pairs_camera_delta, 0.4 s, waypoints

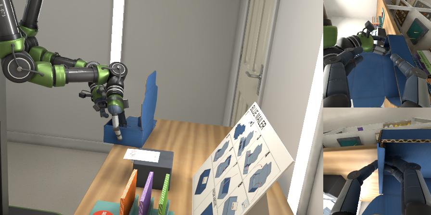R -153 106 1299, 11 99 12, 10 -13 99, 4, tips 0 0 145, 12 22 145, -12 20 146. L -216 -7 1400, 38 37 -85, -9 93 36, 63, tips 0 41 145, 12 -40 146, -12 -40 147. Base. Camera 503, 9 -96 -27

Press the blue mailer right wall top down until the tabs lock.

R: position x=+0 y=+0 z=+0 rotation rx=-0.1 ry=-0.1 rz=+0.0 grip=-4 thumb thumb_x=+0 thumb_y=+19 thumb_z=-12 index index_x=+0 index_y=-15 index_z=-6 middle middle_x=+0 middle_y=-17 middle_z=-6 | L: position x=+52 y=-27 z=+42 rotation rx=+12.3 ry=+5.9 rz=-6.6 grip=+1 thumb thumb_x=+0 thumb_y=+0 thumb_z=+0 index index_x=+0 index_y=+0 index_z=+0 middle middle_x=+0 middle_y=+0 middle_z=+0
